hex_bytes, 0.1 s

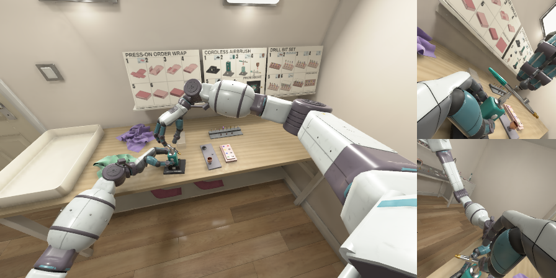R -178 415 481, -18 96 -21, -78 -27 -56, 27, tips 22 34 153, 29 81 155, 6 82 154. L -191 541 486, 97 26 5, 5 0 -100, 31, tips 22 -32 153, 30 -84 154, 6 -84 154. Camera 609, 0 64 77, 100 0 0

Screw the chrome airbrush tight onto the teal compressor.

8088528178587C599AD5A8008008008007EF8008007E78007FF8017FE801800800DC3800800800800800800800800800
